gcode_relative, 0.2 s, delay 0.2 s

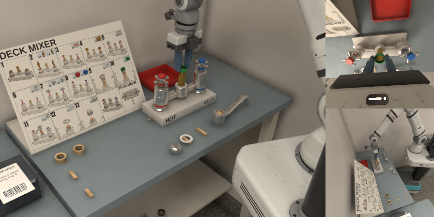R 551 207 157, -1 0 -100, 39 -92 0, 31. Camera -453 610 725, 78 -27 -57, -29 -95 4

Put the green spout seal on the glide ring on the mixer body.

G91 G1 X0.1 Y0.0 Z-24.0 A0.0 B0.0 C0.0 S25.7
